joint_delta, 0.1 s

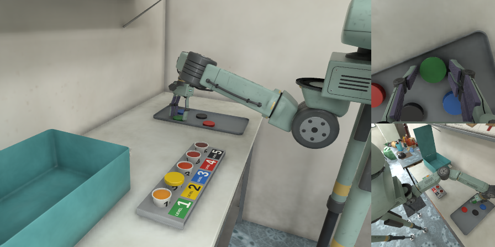R joints -5 106 103 71 77 91 -138, 782 -266 28, 5 17 -98, 96 -27 0, 61. Torso joints 589. Base. Camera 220 751 459, 43 -82 -38, -88 -48 5

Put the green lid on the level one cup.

R500499501501501498499500 B500500500
